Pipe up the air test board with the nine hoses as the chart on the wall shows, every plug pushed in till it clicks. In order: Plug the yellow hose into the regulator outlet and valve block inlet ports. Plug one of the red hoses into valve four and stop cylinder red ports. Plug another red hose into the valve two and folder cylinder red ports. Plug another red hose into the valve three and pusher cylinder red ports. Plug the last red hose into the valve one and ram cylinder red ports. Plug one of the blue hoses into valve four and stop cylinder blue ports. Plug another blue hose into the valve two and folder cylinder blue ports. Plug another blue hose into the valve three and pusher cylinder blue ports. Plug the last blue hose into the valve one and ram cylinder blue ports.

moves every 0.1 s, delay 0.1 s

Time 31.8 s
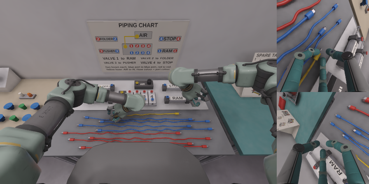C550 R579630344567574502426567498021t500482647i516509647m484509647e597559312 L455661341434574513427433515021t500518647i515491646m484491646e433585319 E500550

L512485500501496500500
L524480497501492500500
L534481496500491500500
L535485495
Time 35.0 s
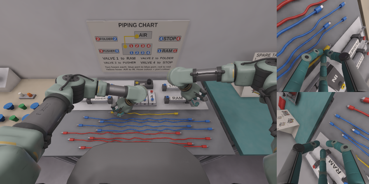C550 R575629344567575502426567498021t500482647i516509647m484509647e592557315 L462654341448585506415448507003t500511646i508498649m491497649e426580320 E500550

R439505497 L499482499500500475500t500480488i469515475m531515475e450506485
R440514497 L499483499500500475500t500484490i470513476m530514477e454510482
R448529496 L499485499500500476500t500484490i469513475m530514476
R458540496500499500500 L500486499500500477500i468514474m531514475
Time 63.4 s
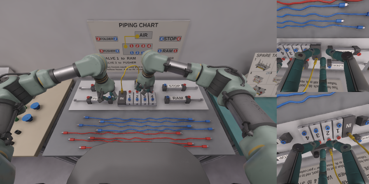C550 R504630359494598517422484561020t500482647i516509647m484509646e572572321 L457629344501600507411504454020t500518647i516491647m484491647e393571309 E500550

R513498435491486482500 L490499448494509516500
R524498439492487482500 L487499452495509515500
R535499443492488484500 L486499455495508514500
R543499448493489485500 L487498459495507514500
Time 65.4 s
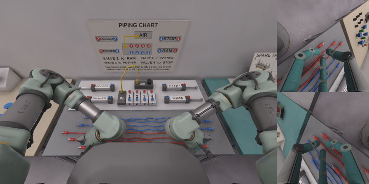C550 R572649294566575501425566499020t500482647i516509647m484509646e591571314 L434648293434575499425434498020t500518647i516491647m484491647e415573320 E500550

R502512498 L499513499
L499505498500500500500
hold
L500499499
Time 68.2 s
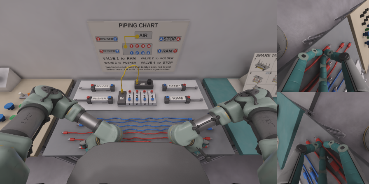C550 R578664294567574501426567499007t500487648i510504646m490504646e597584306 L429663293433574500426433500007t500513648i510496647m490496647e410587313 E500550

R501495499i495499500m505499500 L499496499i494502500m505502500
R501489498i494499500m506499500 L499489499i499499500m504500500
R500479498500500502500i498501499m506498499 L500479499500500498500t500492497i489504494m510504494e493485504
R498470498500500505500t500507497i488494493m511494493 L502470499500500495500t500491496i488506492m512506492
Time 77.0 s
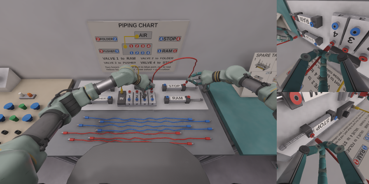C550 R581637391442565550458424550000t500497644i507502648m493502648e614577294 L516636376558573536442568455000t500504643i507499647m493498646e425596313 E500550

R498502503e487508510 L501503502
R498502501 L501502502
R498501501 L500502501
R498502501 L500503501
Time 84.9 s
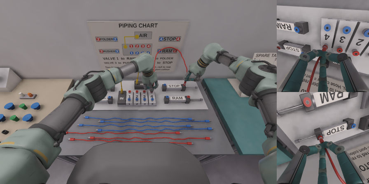C550 R579638394481597518432474568000t500497644i507503648m492503648e593565315 L517642379523596516422528444000t500504643i507497646m493496646e452580321 E500550

R499498499
hold
hold
R499498499
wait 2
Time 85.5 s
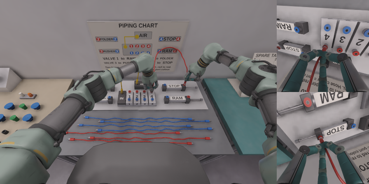C550 R579638394481597518432474569000t500497644i507503648m492503648e593565315 L517642379523596516422528444000t500504643i507497646m493496646e452580321 E500550

hold
R499497500
hold
hold
hold
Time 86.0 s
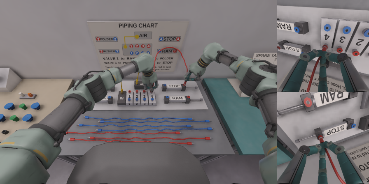C550 R580638394482597518432474569000t500497644i507503648m492503648e593565315 L517642379523596516422528444000t500504643i507497646m493496646e452580321 E500550

R499499498t500512492i473486479m526486480 L497508497
R499502498t500515490i470484476m529485477 L498503498
R500505498t500517488i468483472m532483473 L498498498
R500509498t500516489i469483473m531484474e494504501 L499495498
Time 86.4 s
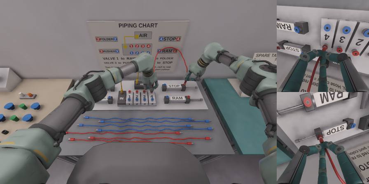C550 R579638394481597518432474568000t500498643i507503648m493503648e593565314 L517641378522596516422527444000t500506644i507497646m493496646e452580321 E500550

R500512497t500511493i474486480m526486481 L499496497t500499499i490504495m510505495
R500515496t500514491i471484476m529484477 Lt500498499i488505494m511505494
R500517495t500516489i468482472m531482473 Lt500496498i487505493m513505493
R500519495 Li486506492m514506492
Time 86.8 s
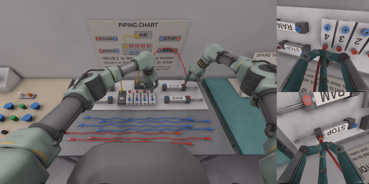C550 R580640394481596518432474568000t500498643i507504648m493504648e593565314 L518640378522596515421526444000t500507644i508498647m492497647e453579321 E500550

R500518495t500515490i470482474m530483475 L499500499t500494497i485506491m515507491
Rt500511494i474485480m525485481 Li484507491m516507491
R500496500500500500500t500508496i478487484m522487485 L500499500t500493497i483507490m517508490
Ri477486483m523486484 Lt500493496i482508489m518508489
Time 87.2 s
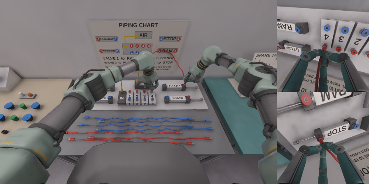C550 R580641394481596519432473568000t500498643i506504648m493504647e593566315 L518640378522596515421526444000t500506644i508498647m492498647e453579322 E500550

Rt500510494i476485481m524486482 Lt500492495i481508488m519508488
Ri475485480m525485481 Lt500491495i480509487m520509487
Rt500512493i474485479m526485480 L498499498t500490494i479509486m521509486
Rt500512492i473484478m527485479 Lt500489494i478510485m522510486
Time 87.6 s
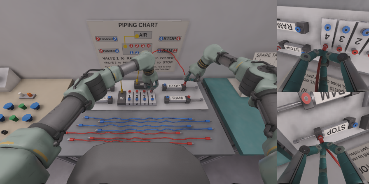C550 R580640394480596519432472568000t500498643i506504648m493504648e593565314 L518640378521597515421526444000t500506644i507499647m492498647e453579321 E500550

R500506495t500513492i472484477m527484478 Lt500489493i477510484m523510484
R500514492499500498500t500514491i471483476m528483477 L498500498
R500517491499500497500i471482475m529483476 Lt500492495i480508487m519508488
R500516491t500515491i470482474m530482475
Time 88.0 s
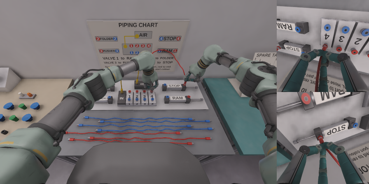C550 R580641394480596520432472568000t500498643i506504648m493504648e594566313 L517640378521597515421526444000t500506644i507499647m493498646e452579321 E500550

R501514493t500515490i469482473m530482474 Lt500490494i479509486m521510486
Rt500512493i473483478m527484479 Lt500488493i475511483m524511483
Rt500508495i477486483m522486484 Lt500485490i472513478m527513479
Rt500507496i479487485m521488486 Lt500484489i471514476m529514477
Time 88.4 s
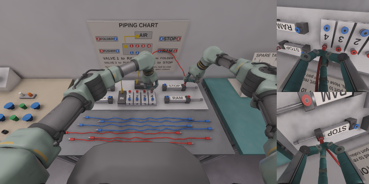C550 R580641394482596521432472568000t500499643i506505648m493504648e594566314 L517640378521596515421526444000t500506644i507499647m493498646e453579322 E500550

R501513495i478486484m522487485 Lt500483489i470515475m529515476
R500507496t500508495i477486483m523486484 L500503499t500482488m530515475
R499501496t500509495i476485482m524486483 L500505499i469515473m531515474
R499498497t500510494i475485481m524485482 L500503499t500481487i468516472m531516473
R499496497i476485481m524486482 L499499499
Rt500504497i483489486m517490487 Lt500487492i476512481m524512482
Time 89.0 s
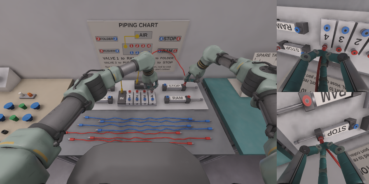C550 R580640394482596520432473568000t500498643i506505648m493504648e594565314 L517640378522596515421526444000t500505644i507498647m493498646e453579321 E500550

Rt500494501i496497494m504497495 L498498498t500500499i492502494m508502494
Rt500487504i506503498m495503499 Lt500509503i505495500m495495500
Rt500487504i506505499m494505499 Lt500511503i507494500m494494500
R498499497i505505499m494506500 Lt500510503i506493500m494494500
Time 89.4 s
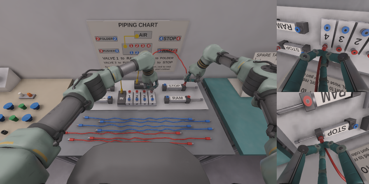C550 R580640393482597519432474568005t500490645i511505646m490504646e594565313 L517640378521597515421526444005t500510645i510497646m490496646e452579321 E500550

Ri503503500m495505501 Lt500504501m495495501
Ri501501501m498502501 Li501498500m498499500
R499497497t500497500i502501501m498501501 Lt500502500i502499500m498499500
R500497496 L498498497
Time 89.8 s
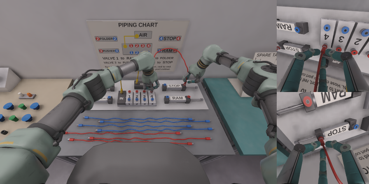C550 R579640393482597519432474568017t500484647i514508646m485509646e594564313 L517640377521597515421526444017t500516647i514491646m485491646e452579321 E500550

R501497495t500498500m499500500 L496497496
R504496493 L493496494
R506494490 L490494492
R511488486 L485489489
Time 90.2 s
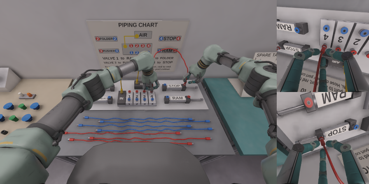C550 R580640392482597519432474568020t500482647i515509647m484509647e596564312 L516640377521597515421526444020t500518647i515491646m484491646e450579321 E500550

R514483480 L481484484
R518476469499499499500e532481479 L478477474500501501500
R518474456498497497500e539476472 L478474462499502503500
R513478444496494492500 L483478452498506508500
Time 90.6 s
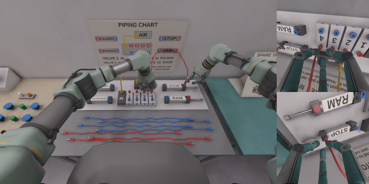C551 R584636386483597519432475568020t500482647i515509647m484509647e604561307 L511636372521597515421526444020t500518647i516491646m484491646e441579321 E500550

R506486436495491488500 L490486445496508513500
R501493433493489485500 L495493442495510516500
R499496432493488484500 L494496442494511517500
R497498434492488484500 L484498444494511517500
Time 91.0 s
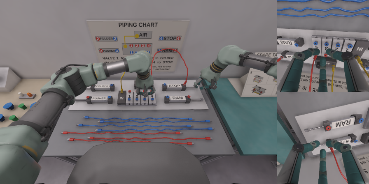C550 R588630368492599513424486563020t500482647i516509647m484509647e617552296 L507630356511599511415515450020t500518647i516491646m484491646e435573323 E500550

R494499436492488484500 L471499447494511517500
R490499442493489485500 L457499453495510516500
R485499446494490486500 L448499458496509515500
R480499451494490487500e493489508 L443499463496508514500
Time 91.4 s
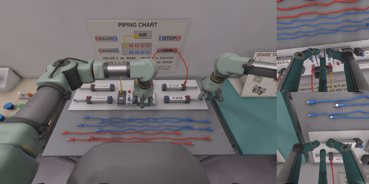C550 R587630346509599505415505553020t500482647i516509647m484509647e622548290 L499630339493600506408496460020t500518647i516491646m484491646e433566324 E500550

R476499453494491487500 L441499466496508513500
R474499455494491487500 L441499468495508513500e471487496
R473499456494491487500 L440500469495508513500e470491494
R473500457494491488500 L440500469496508514500e472490494
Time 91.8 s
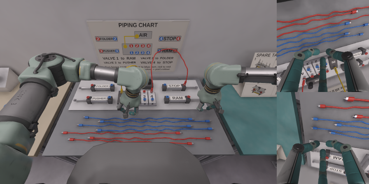C550 R581630331523597501412520543020t500482647i516509647m484509647e620545293 L480630327479598503407481469020t500518647i516491646m484491646e423561324 E500550

R473500457494491488500 L440500469496508514500e472491493
R473503456494491488500 L440503468496508514500
R474506457495491488500e459505535 L441507469496507513500
R474511458495491488500e454516536 L442512469496507513500
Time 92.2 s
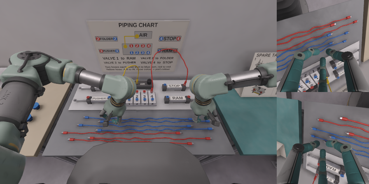C550 R573631317536593498412535531020t500482647i516509647m484509647e611542302 L460630317465594501408466479020t500518647i516491646m484491646e413558322 E500550

R474516459495491488500e448522537 L442516470496507513500
R474521463494491488500e441525537 L443520473496508513500
R473523468495491488500 L442523476496508513500
R473526475494491488500 L442526482496508513500
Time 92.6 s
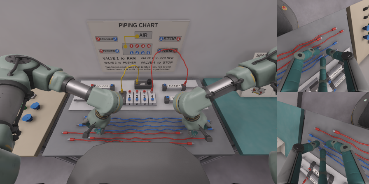C550 R565635304549587498415549520020t500482647i516509647m484509647e594547315 L440635308452587501413452489020t500518647i516491646m484491646e404560318 E500550

R473527483495491487500 L443528487496508513500e472524481
R477529490494491487500 L450529492496508513500e479526483
R482530494495492488500 L460529495497508513500e486528486
R489529497496494492500e473538501 L475528497498506509500e495526490
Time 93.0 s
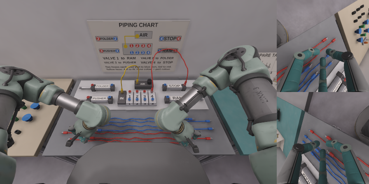C550 R557644297562579498422562508020t500482647i516509647m484509647e571557324 L422644303440580502420440499020t500518647i516491646m484491646e396567312 E500550

R495526498e494537496 L487525498e499524491
R499518498e506527494 L496517499500501502500e499516495
Re506514496 Le499509497
hold
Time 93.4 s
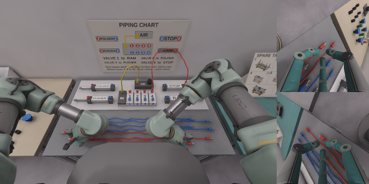C550 R554654297568574499426568501020t500482647i516509647m484509647e565569323 L415654303433574504426433504020t500518647i516491646m484491646e394575309 E500550

hold
hold
hold
hold
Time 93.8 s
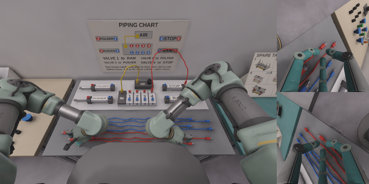C550 R554654297567574499426567501020t500482647i516509647m484509647e565569323 L415654303433574504426433504020t500518647i516491646m484491646e394575309 E500550

R502499499 L503498499
hold
hold
L501499499
